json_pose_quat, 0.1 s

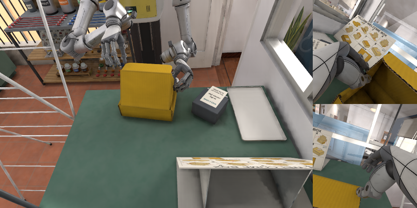R 667 -22 247, 48 23 -85, 87 -29 41, 51, tips 13 17 134, 25 85 135, 6 85 136, -12 85 131. L 697 194 125, 77 -55 -32, -61 -78 -12, 1, tips 17 -38 134, 24 -57 134, 6 -54 135, -11 -61 130. Base. Camera 1301 173 690, -66 -7 -75, -3 100 -7
{"right": {"position": [0.667, -0.022, 0.247], "rotation": [0.060, 0.756, 0.594, 0.269], "gripper": 0.051, "thumb": [0.013, 0.017, 0.134], "index": [0.025, 0.085, 0.135], "middle": [0.006, 0.085, 0.136], "ring": [-0.012, 0.085, 0.131]}, "left": {"position": [0.697, 0.194, 0.125], "rotation": [0.145, 0.755, -0.296, 0.567], "gripper": 0.001, "thumb": [0.017, -0.038, 0.134], "index": [0.024, -0.057, 0.134], "middle": [0.006, -0.054, 0.135], "ring": [-0.011, -0.061, 0.130]}, "base": [0.000, 0.000, 0.000]}

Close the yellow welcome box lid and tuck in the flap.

{"right": {"position": [0.677, 0.009, 0.248], "rotation": [0.097, 0.726, 0.654, 0.187], "gripper": 0.052, "index": [0.024, 0.085, 0.135], "middle": [0.006, 0.084, 0.136]}, "left": {"position": [0.697, 0.194, 0.124], "rotation": [0.147, 0.755, -0.298, 0.565], "gripper": 0.000, "thumb": [0.017, -0.052, 0.130], "index": [0.022, -0.046, 0.129], "middle": [0.006, -0.051, 0.133]}}
